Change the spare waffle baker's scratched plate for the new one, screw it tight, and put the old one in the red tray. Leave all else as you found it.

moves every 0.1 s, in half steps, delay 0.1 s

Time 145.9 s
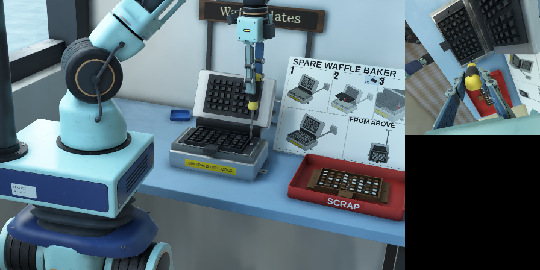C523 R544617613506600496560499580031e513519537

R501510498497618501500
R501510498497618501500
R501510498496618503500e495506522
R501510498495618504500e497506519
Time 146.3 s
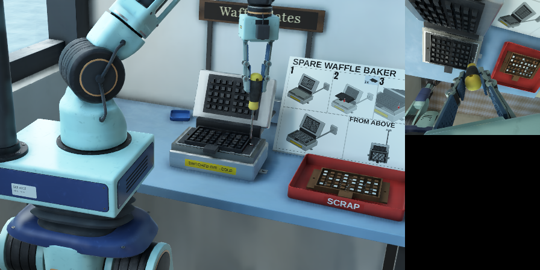C523 R545617613501600494600499504031e509518542

R499510497496618503500e493502517
R497510496496616503500
R497510496495620504500
R497510496495618504500
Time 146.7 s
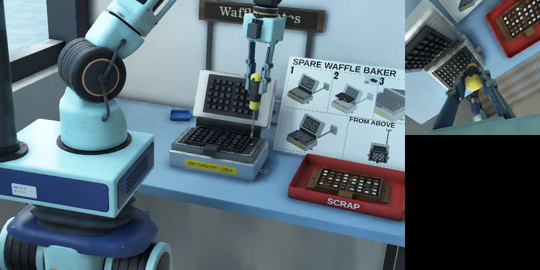C523 R546617613495600497567501426031e507517545

R499510497496616503500
R497510496496620503500e482490504
R496510495496618503500e480488503
R495510497498616504500e477486505
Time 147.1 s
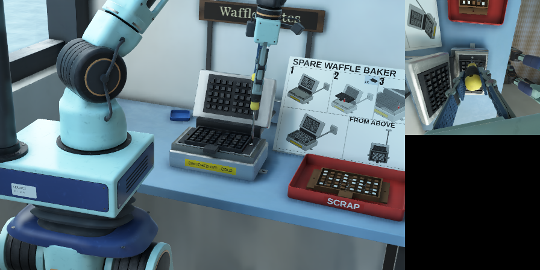C523 R546617612493600502484501401031e502514546

R495510497498618504500e472486510
R494510499498616504500e470488513
R494510499498618504500e470490513
R494510499498612504500e472492514
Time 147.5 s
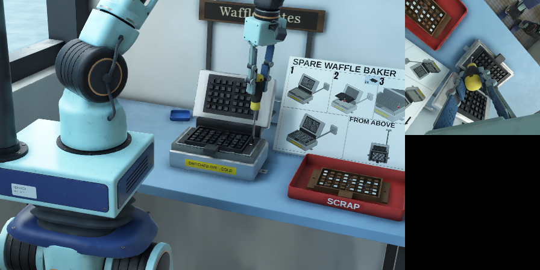C523 R546617611497600508414502448031e495510547

R496502500498570504500
R495494502498518504500
R499490502499458502500
R504492502502412501500
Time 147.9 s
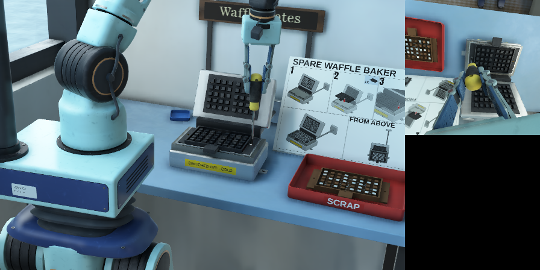C523 R545617611500600508400500496031e491509548

R504498502502392501500
R503500504502386501500
R501498503502390501500
R501498503502390501500e533518493
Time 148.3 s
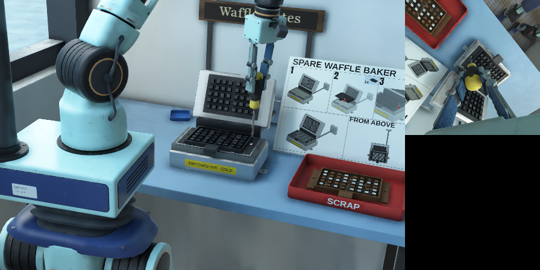C523 R545616612494600505430500429031e497511547

R501500503502388501500
R501500503503386499500
R498500504503388499500
R496500503500390500500
